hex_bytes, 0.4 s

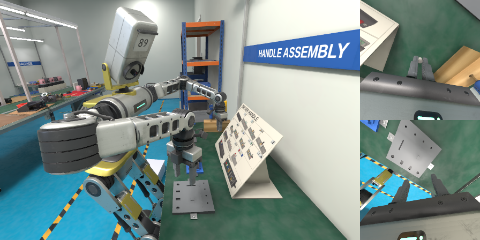R -1 384 470, 0 100 0, 75 0 -66, 56. L 237 454 1011, 1 100 0, -26 1 97, 12. Base. Camera 524, -2 35 94, 100 4 0

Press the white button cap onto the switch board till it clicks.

8008008008008008007DAC8876476A7F2804E09EFA800800800
